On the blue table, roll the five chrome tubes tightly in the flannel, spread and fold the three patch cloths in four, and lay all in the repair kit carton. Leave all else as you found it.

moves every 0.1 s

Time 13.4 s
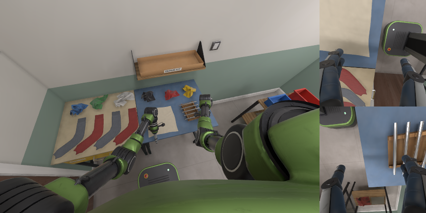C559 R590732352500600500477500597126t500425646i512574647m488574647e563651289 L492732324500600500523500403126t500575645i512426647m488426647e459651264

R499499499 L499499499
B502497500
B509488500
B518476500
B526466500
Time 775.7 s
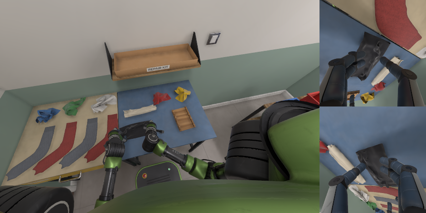C558 R477700326484593534485532406033t500474645i512525646m488524646e560657250 L429700315500593538439470574034t500526645i512475646m488475646e436650195

R500505502497497498500 L501505499496491498500
R500507502496496497500 L501506500495488497500
R500508503496495496500 L502507500494485496500
R500508503495494496500 L502508500494484495500
R500509503495494496500 L502509500494483495500
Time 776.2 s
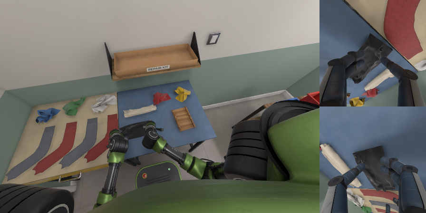C558 R477703327487595527493526404035t500474645i512526646m488525646e557657251 L429703315498595530424479562036t500527645i512474647m488474646e434652200

R500508503494494496500 L501509500493483496500
R500508503495494496500 L501509500493483496500
R500508503495494496500 L501509500493483496500
R500509502495494495500 L501508500493483495500
R500509502494494495500 L501508500493483495500
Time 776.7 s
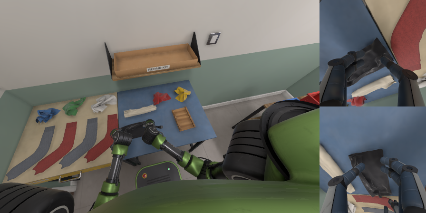C558 R477707328490598519502519402035t500474645i512526646m488525646e554657252 L429707315498598521411489544036t500527645i512474647m488474646e434655210

R500508502494494496500 L501508500493483495500
R500508502494493496500 L500509499493483496500
R500508502495494496500 L500508500494484496500
R499509503495494496500 L500509500494483496500
R499513504494494496500 L500513500493483497500
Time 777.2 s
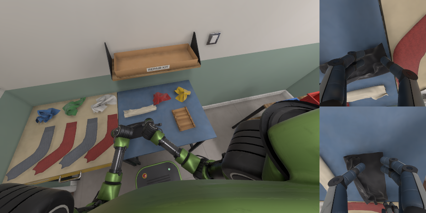C558 R476711329496600509514509401035t500474645i512526646m488525646e550658254 L430711314501599510402499518036t500527645i512474647m488474646e436657219

R499517504493495497500 L500517501493483498500
R499520504493495497500 L500519502493484499500
R499518504494496497500 L500518502494485499500
R500514503496496498500 L500514502495488499500
R500509502497497499500 L500510501497491499500
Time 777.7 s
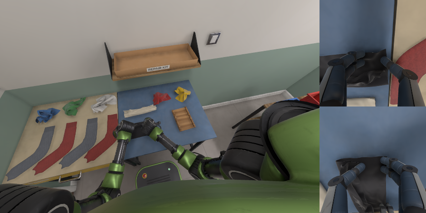C559 R479718330500600499521499402035t500474645i512526646m488525646e548658257 L432719314502600501400502495036t500527645i512474647m488474646e441657228

R500505500 L500505500498495500500
hold
hold
hold
R500501500t500505500i500495500m500495500 L502502499t500496500i500506500m500505500
R500501502 L503502499
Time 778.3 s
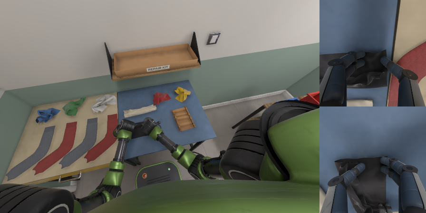C558 R476720331500600499522499402034t500474645i512525646m488525646e544658258 L429720316501600500400501492035t500527645i512475647m488475646e437658231

R500501502 L504502499t500496500
R500501502t500505500i500495500m500495500 L504502499t500496500i500505500m500505500
R500501502t500505500i500495500m500495500 L505502499t500496500i500505500m500505500
R500501503 L505502499i500505500
R500501503t500505500i500495500m500495500 L505502499t500496501i500505500m500505500
